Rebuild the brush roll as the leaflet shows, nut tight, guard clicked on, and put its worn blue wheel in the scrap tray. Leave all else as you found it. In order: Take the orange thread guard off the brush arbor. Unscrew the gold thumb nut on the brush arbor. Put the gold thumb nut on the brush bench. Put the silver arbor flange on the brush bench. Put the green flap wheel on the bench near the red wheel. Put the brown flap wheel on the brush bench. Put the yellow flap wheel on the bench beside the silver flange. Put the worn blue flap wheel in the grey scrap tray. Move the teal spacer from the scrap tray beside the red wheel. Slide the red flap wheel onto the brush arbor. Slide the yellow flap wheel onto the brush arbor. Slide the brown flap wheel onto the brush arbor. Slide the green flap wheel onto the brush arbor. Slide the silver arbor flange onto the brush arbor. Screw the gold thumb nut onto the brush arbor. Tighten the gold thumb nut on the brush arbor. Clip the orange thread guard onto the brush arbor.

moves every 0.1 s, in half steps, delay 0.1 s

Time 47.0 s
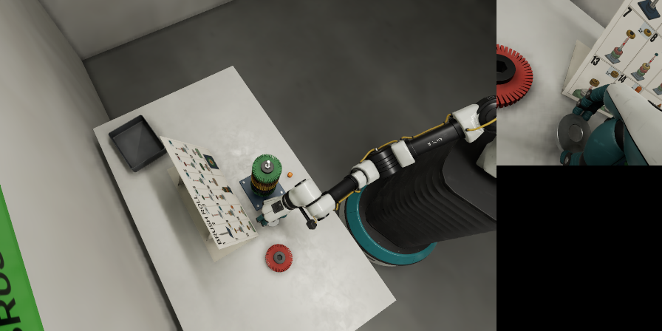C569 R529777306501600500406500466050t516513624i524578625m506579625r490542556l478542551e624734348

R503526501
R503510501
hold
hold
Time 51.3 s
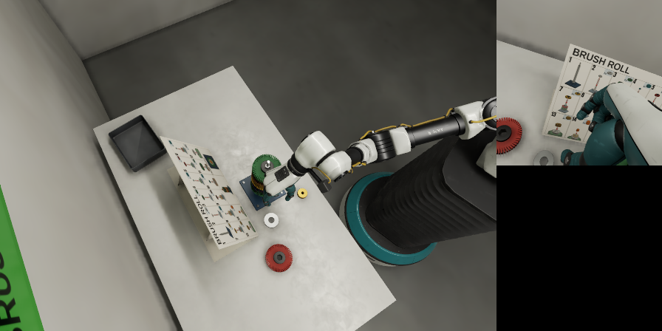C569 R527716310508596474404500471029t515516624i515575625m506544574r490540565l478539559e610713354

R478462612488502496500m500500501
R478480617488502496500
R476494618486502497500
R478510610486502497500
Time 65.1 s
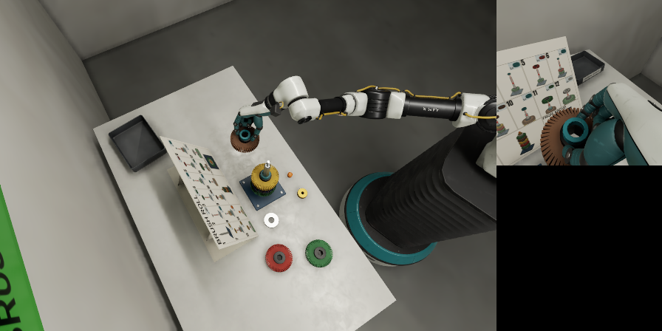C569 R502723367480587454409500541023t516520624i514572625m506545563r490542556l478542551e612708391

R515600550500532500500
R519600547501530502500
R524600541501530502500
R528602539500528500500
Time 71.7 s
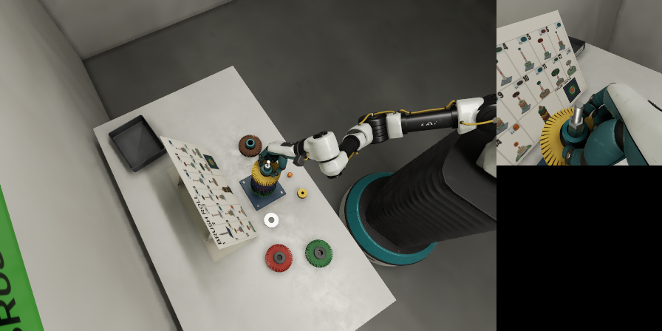C569 R521729339466586463426500568024t515520624i515572625m507545563r490543556l478541551e618727377

R504386500500498500500t502518496i502482495
R504400500500496500500t502519496i502481495
R508418490500490500500
R515436476501482502500
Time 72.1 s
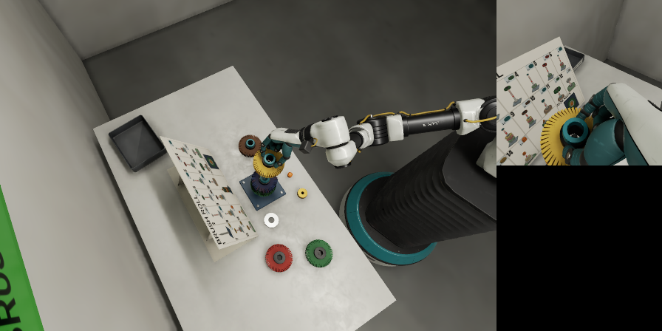C569 R521708339467587462426500567023t515520624i515572625m507545563r490543556l478541551e612718369

R528460455501476502500
R541484438500472500500
R550510427500470500500
R556536425500472500500
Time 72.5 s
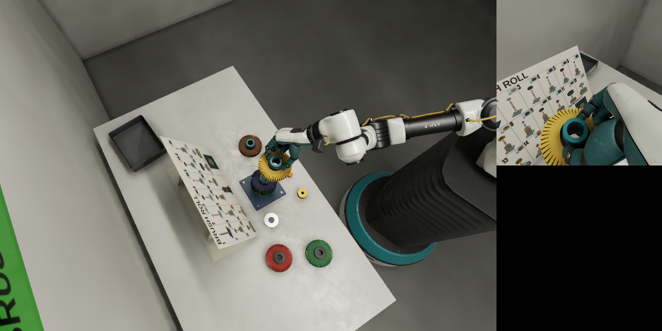C569 R526699331472587458416500555023t515520624i514572625m507545563r490543556l478541551e611716363

R557560430500474500500
R555574438500478500500
R551584450500480500500
R548590457499484498500
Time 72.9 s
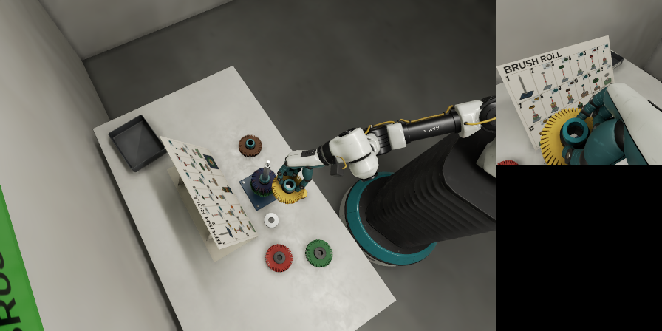C569 R537710317480587454408500539023t515520624i514572625m507545563r490543556l478541551e616726363

R546594465497486499500
R543598470498488501500
R540600477500488500500
R537602480500490500500
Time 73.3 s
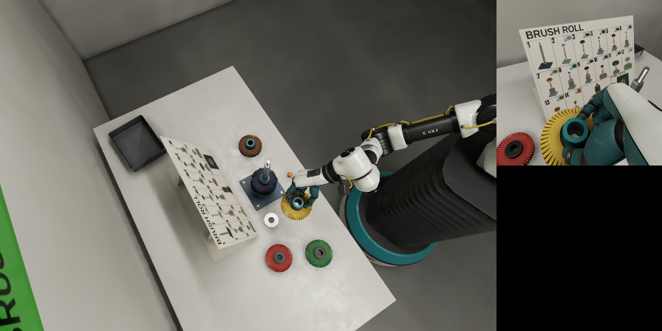C569 R545730309485587452404500530023t515520624i514572625m507545563r490543556l478541551e625738368

R533604485500490500500
R531606489500492500500
R527604494500492500500
R525602498500492500500
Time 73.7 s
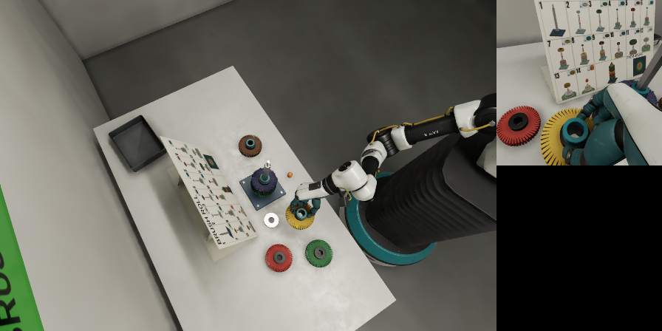C569 R552752305488587452403500523023t515520624i514572625m507545563r490543556l478541551e635747372

R519590500500492500500
R512572500
R507554500498496501500
R504542500
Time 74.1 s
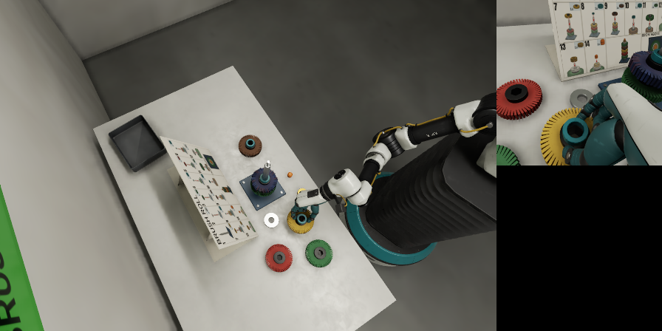C569 R555771305491587451402500518023t515520624i514572625m507545563r490543556l478541551e643753375

R503530501500500500500
hold
hold
hold
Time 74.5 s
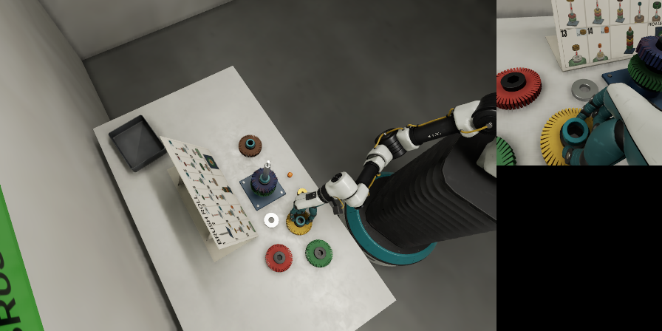C569 R556778305491587451402500518023t515520624i514572625m507545563r490543556l478541551e646754375

Rt500510498i502491498
Rt500501500i500500501
R503494501t500498500i500502500
R503488501t500496500i499504500
R503464501500502500500t500492500i500508499m500499503r500499502l500499501
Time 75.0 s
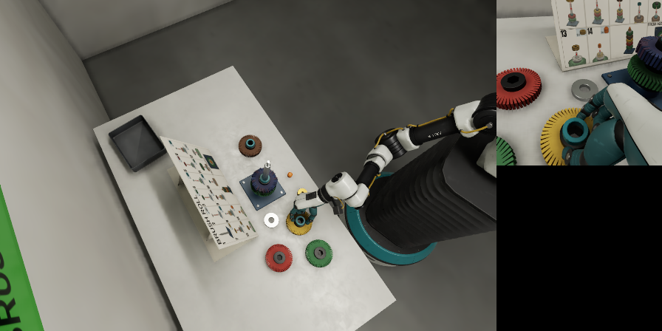C569 R556778305491587451402500518026t515518624i514574626m507545563r490543556l478541551e646754375

R503436505500506500500m500499506r500499504l501497503
R501412521500512500500t500497500l501498505
R497406543500520500500i501501500m500500506r500499506l500499503
R486412564500526500500m500500506l500500502
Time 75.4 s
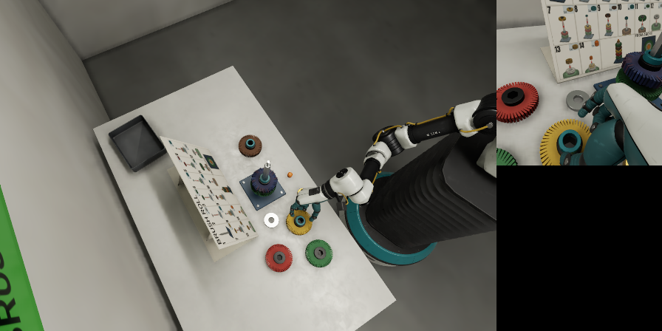C569 R555765307488586451403500523036t515512624i514581625m507544568r490542560l479539555e643752376

R477426582500530500500r500499505l500500502
R466444591500532500500r499500502
R457456595502534499500r500500502l500500502
R451466594502534499500r500500501
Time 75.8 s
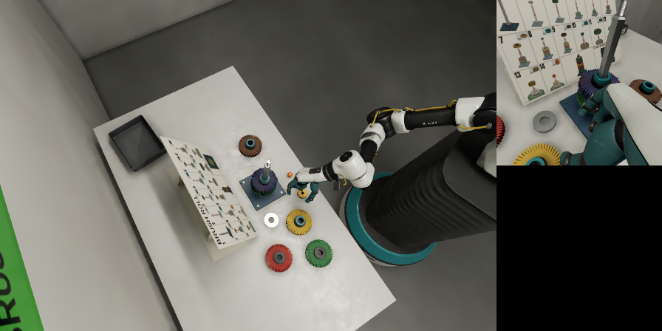C569 R550752324478586454410500543035t515512624i515581625m507544574r490540565l478539557e634742390

R443472592500532500500l501500502
R437480586500528500500
R434486579501522502500
R440494558501508502500
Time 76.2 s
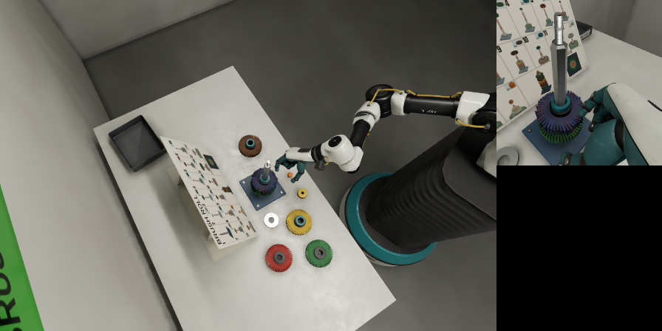C569 R537748343470587460421501561035t515512624i515581625m507544574r490540566l479539559e627725404

R450500533501496502500
R463506505500490500500
R472510482500488500500
R472514464
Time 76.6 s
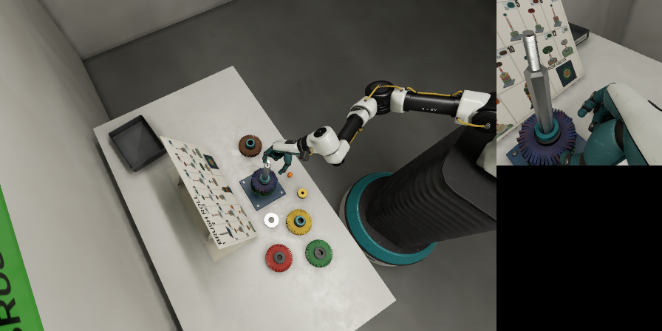C569 R527749348471587459420501560035t515512624i515581625m507544574r490540566l479539559e625721405

R470520453
R479526456
R489526472
R498516489
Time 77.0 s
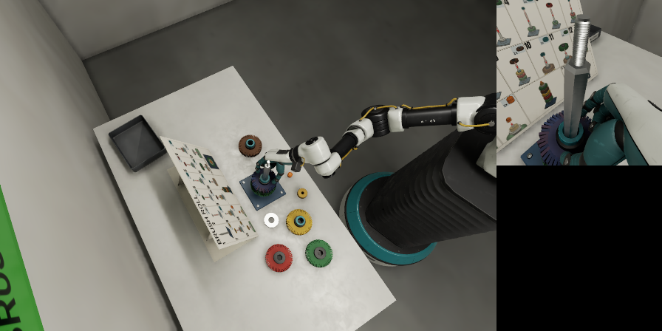C569 R522754340472587459418501557035t515512624i515581625m507544574r490540566l479539559e624732387

R502504499
hold
Rt499500500
R502498499
Rt499512500i500488500
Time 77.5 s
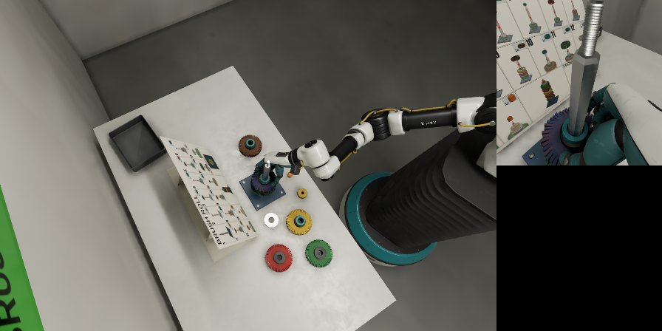C569 R521755339471587459418500558035t516512624i515581625m507544574r490540566l479539559e625734384

hold
Rt499511500i500488500
Rt499503500i500499500
Rt500506499i501493499r500500499
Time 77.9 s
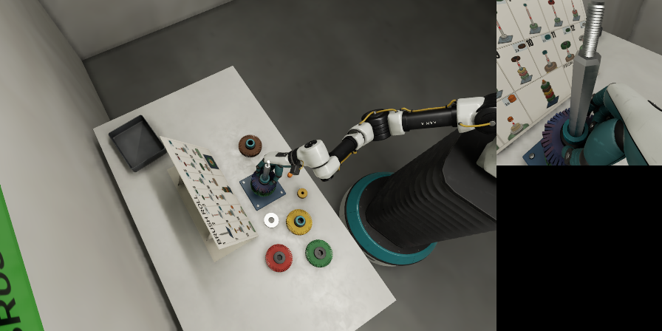C569 R521755339471587459418500558024t516520625i515574626m507544574r490540566l479539559e624734384

Rt500513497i502486497m500500497r500500497l500500498
Rt500518495i502480495
Rm500500497r500500497l501500497
R503496501t500519495i502480495m500500497r500500497
R503490501t501519496m500500497l501501497
R503480501m500500497r500500497
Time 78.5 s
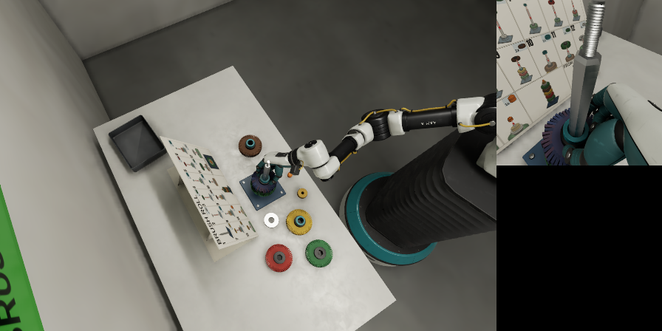C569 R521755339471587459418500558023t516521624i515573625m507544570r490540562l480539556e625734384

R503466501t501513498i502486498m500500497r500500497l500500498
R504466502t500508499i501491499m500500497l500500498
R504478500m500500497r499501497l500500498
R503490501t500511498i501488498m500500497l500501498
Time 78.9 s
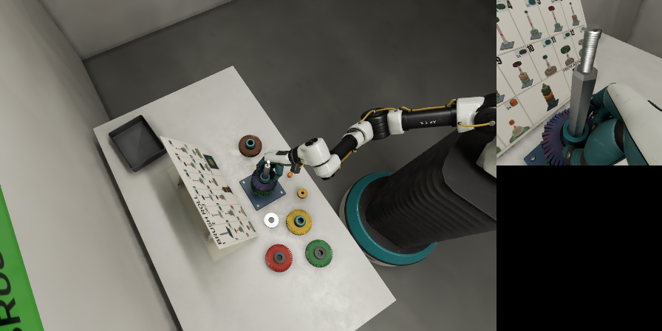C569 R521751339471587459418500558023t515520624i515573626m507544566r491540559l479540553e623733385

Rt501513498i502486497m500501498
Rt501515497i502484496r500501499l500501499
R504490500t502518496i502482495
R504474500t502520495i502481495r500501499l500501499
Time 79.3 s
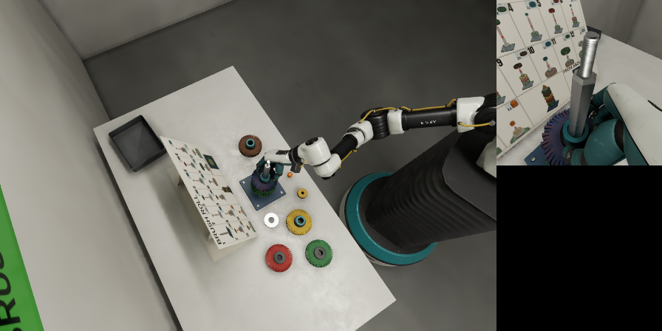C569 R521751339471587459418500558023t515520624i515573625m507545563r490541557l479541551e623732385

R503450501r500501499
R504422502t502519496r500502499
R504404502
R503394501
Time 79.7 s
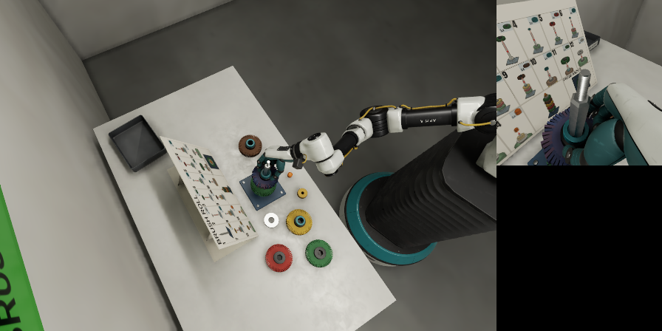C569 R521740339471586459418500558023t516520624i514573625m507545563r490543556l478542551e621730385

R503390501
R504388500
R504390500
R503400501
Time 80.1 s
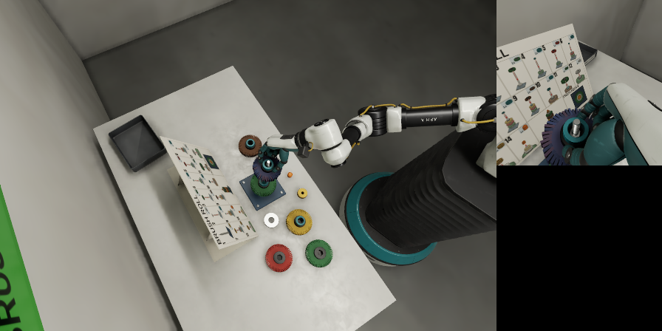C569 R521719339471587459418500558023t516520624i514573625m507545563r490543556l478542551e616722382

R503418501
R500440504
R498454511
R486458530
